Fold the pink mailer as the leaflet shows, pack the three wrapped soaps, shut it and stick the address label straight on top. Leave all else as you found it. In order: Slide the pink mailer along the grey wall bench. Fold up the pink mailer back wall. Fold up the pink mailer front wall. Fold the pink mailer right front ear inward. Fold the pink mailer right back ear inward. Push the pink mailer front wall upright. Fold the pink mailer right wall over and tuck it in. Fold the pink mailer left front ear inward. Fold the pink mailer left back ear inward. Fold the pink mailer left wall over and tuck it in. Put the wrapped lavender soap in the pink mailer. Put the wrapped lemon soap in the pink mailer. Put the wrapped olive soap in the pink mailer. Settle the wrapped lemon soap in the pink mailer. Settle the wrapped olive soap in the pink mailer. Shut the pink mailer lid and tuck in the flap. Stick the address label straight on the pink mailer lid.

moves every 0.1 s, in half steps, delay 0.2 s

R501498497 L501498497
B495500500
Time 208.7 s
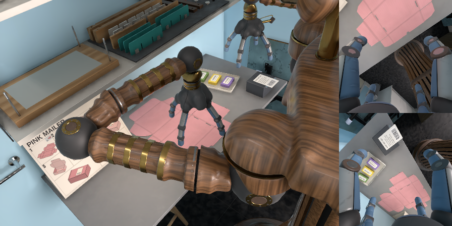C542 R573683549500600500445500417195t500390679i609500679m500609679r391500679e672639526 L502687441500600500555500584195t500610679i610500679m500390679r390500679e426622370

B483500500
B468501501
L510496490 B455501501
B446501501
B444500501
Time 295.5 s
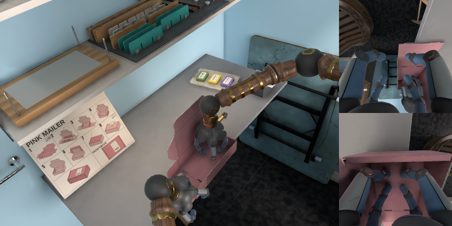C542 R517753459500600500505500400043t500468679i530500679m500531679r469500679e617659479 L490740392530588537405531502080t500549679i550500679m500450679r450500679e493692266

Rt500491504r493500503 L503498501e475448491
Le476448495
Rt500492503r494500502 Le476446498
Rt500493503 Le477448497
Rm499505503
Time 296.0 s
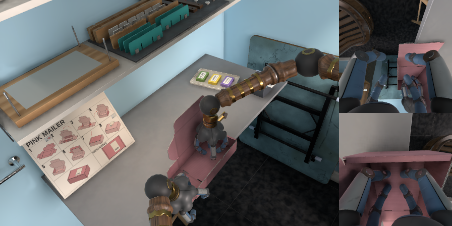C542 R517753459500600500505500400043t500468680i531500679m500531679r469500679e617659479 L490740392530588536405531502080t500550679i550500679m500450679r450500679e486678263

Rt500494503i506500503r495500502
Rr496500502
Rt500495502i505500502
hold
Rt500496502i505499502m499504502r497500501
Rr498500501 L504504507498498501500
Rt500497501 L508518523496494505500
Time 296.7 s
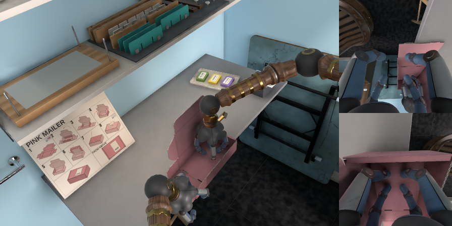C542 R517753459500600500505500400043t500468680i531500679m500531680r468500680e617659479 L490740392530588537405531502080t500550679i550500679m500450679r450500679e485674263

Rr499500501 L509530536496494505500e490502540
Rt500498501 L499532539497496504500
Ri504499501m499504501 L478526542502498503500
Rm499503501r500500501 L453512552509500504500
Rt500499501 L445500561508500507500e490500552
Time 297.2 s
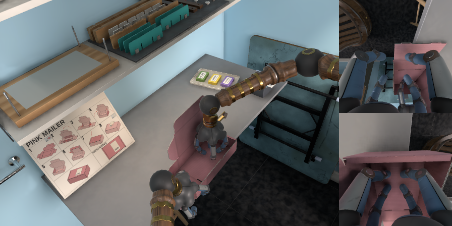C542 R517753459500600500505500400043t500469679i531501679m500531680r468500680e617659479 L489747401526590536404528498080t500550679i550500679m500450679r450500679e483676272

Rr501499500 L463496564497498511500
Ri503498501m498502501 L494496563486496517500
Rt500499500 L527496560478496522500m499502500
Rt500499500i502498501m498501501r501499500 L547498559474496524500
Rr502499500 L551500554477498520500e493456610
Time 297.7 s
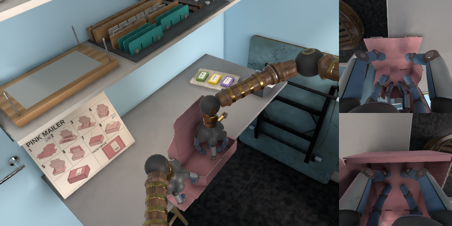C542 R517753459499600500505500400043t500469679i531500679m500531679r468501679e618659479 L482747417516594531402518496079t500550679i550500679m501451679r450500679e479670292

Rt500500501m498501501r502499500 L548504549482498517500e500466598
Rt500501500i501498501r503499500 L544504542487498514500
Rm498500501 L536502532490498510500m499498501
L520500516
Rt500501500 L497500495503500498500m500498500
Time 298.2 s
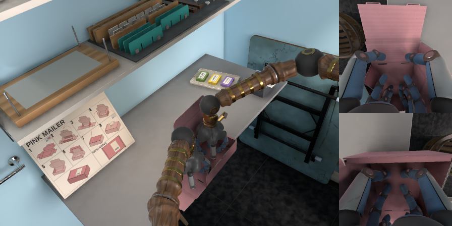C542 R517753459499600500505500400043t500469679i531500679m500531679r470500679e617659479 L493747428501599515400503492078t500550679i550500679m500452679r450500679e479662315

Ri500498501 L469498460513498490500m500498500
Rm498499500r501499499 L449496437521496484500e493528389
Rt500501500 L439494429521494481500m501499500
Rm498498500 L446486436524494482500
Rt500502500r499500500 L470464455530498483500m501500500
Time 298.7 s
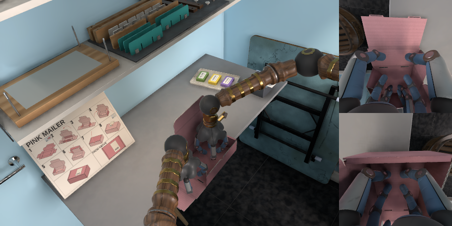C542 R517753459500600500505500400042t500469679i530500679m500531679r472499678e617659479 L485747418510596527401513490080t500550679i550500679m499450679r450500679e478667296

L487444473532502484500m500501500
Ri500499501m498498501r499501501 L494436485530504483500e518526435
Rm499498501 L494436501524502486500e512516464
L492438527517502490500e500502504
L487448546510502494500
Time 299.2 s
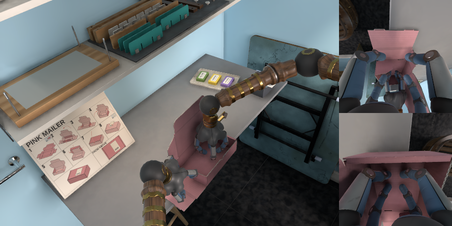C542 R517753459500600500505500400040t500470679i530500679m499530679r471500679e617659479 L480732412523583551404529497080t500550679i550500679m500450679r450500679e482675274

L474472547
Rm500499500r499501500 L464492538
L459500532
L462506514e496496525
Rm501499500 L477522472500496500500e504506482
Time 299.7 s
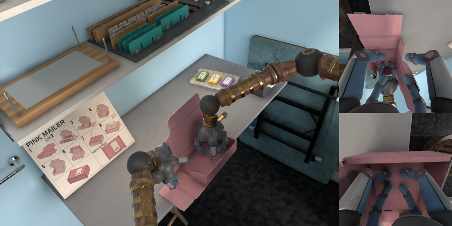C542 R517753459500600500505500400040t500471679i530500679m499530679r471500679e617659479 L472725423527580554405532499080t500550679i550500679m500450679r451499679e480673284

Ri501499500 L491528448498494501500r499502500
Rr499500500 L500518463
hold
Rm501499500
hold
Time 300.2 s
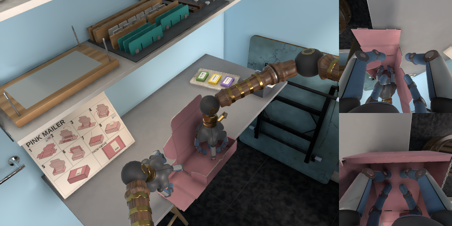C542 R517753459500600500504500400040t500470679i530500679m499530679r470500679e617659479 L468730416525580555405532497080t500550679i550500679m500450679r450500679e482675278

L501506497499496498500
Rm502498501 L499522489495486498500
Rt500499500r500499501 L498534488491478496500
L496538497488470495500
Rm502499500 L495538507486466496500
